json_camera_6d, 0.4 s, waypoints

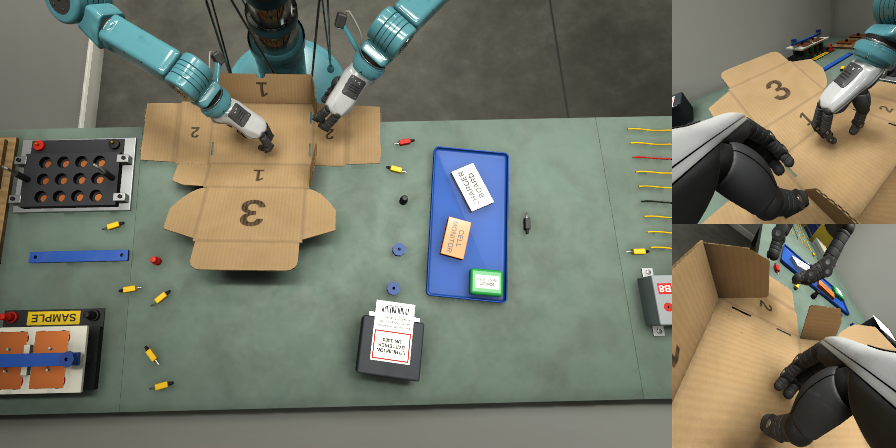R -185 -195 1069, -4 22 97, 88 47 -7, 30, tips 15 24 124, 21 70 125, 5 70 125. L -29 -248 1004, -43 4 90, 32 -93 20, 30, tips 15 -24 125, 21 -69 125, 4 -70 125. Base. Camera 1007, 0 -24 -97
{"right": {"position": [-0.185, -0.195, 1.069], "rotation": [0.477, -0.852, 0.216, 0.878, 0.474, -0.069], "gripper": 0.030, "thumb": [0.015, 0.024, 0.124], "index": [0.021, 0.070, 0.125], "middle": [0.005, 0.070, 0.125]}, "left": {"position": [-0.029, -0.248, 1.004], "rotation": [-0.845, -0.371, -0.384, 0.317, -0.928, 0.197], "gripper": 0.030, "thumb": [0.015, -0.024, 0.125], "index": [0.021, -0.069, 0.125], "middle": [0.004, -0.070, 0.125]}, "base": [0.000, 0.000, 0.000]}

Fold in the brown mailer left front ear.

{"right": {"position": [-0.187, -0.195, 1.077], "rotation": [0.488, -0.846, 0.216, 0.870, 0.490, -0.051], "gripper": 0.035, "thumb": [0.015, 0.025, 0.124], "index": [0.021, 0.078, 0.126], "middle": [0.004, 0.069, 0.125]}, "left": {"position": [-0.025, -0.237, 0.978], "rotation": [-0.734, -0.623, -0.268, 0.591, -0.782, 0.199], "gripper": 0.030, "thumb": [0.015, -0.025, 0.124], "index": [0.021, -0.068, 0.125], "middle": [0.004, -0.069, 0.125]}, "base": [0.000, 0.001, 0.000]}
